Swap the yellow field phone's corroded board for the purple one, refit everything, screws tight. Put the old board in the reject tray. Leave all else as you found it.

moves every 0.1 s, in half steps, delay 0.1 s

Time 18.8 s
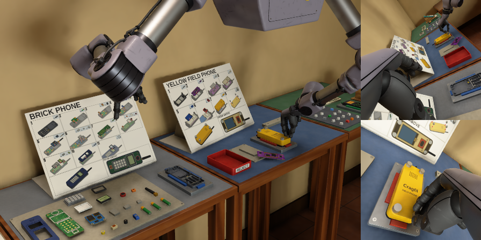C521 R602674660500600500454500589005t514535625i521556626m505555625r488542556l472539551e644578582 L454615585514598511435517426096t515512623i526395624m505394625r484394622l460398603e461563490

R500500500500442500500t503514495m500495498
R497500499500438500500t503516495
R499500498499434498500
R499500498499424498500
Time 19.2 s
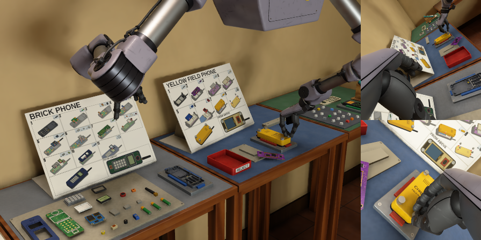C521 R602674660500600500420500560005t515535625i521556626m505554625r488543556l472540551e652575591 L454615585514598511435517426096t515512623i526395624m505394625r484394622l460398603e461563490

R499500498498416501500
R499500498498406501500
R499500498498396501500
R499500498497390499500
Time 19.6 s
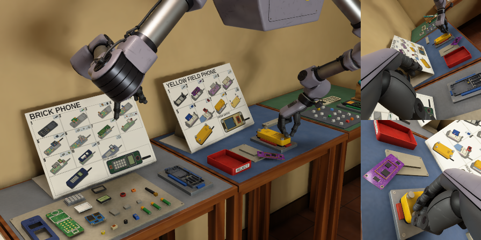C521 R602674660500600501401500488005t515535625i521556626m505554625r488543556l472540551e657573613 L454615585514598511435517426096t515512623i526395624m505394625r484394622l460398603e461563490

R500500500497390499500
R500502500497390499500
R500502500497388499500
R499500498497390497500
